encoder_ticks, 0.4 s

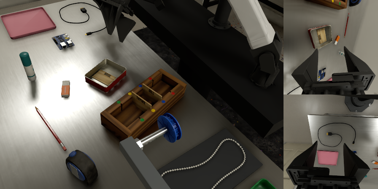R joints -16 4 94 79 92 -16, 303 -388 204, 4 -4 -100, 1 100 -4, 75. L joints 59 45 65 64 136 -8, 392 -6 130, 65 31 -69, 63 30 72, 75. Camera 680 571 563, -39 -56 -73, -86 51 6
1865,2092,3118,2950,3090,1867,75,2718,2557,2787,2778,3592,1953,75

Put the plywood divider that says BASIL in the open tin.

1865,2092,3118,2950,3090,1867,75,2718,2557,2781,2785,3592,1954,75
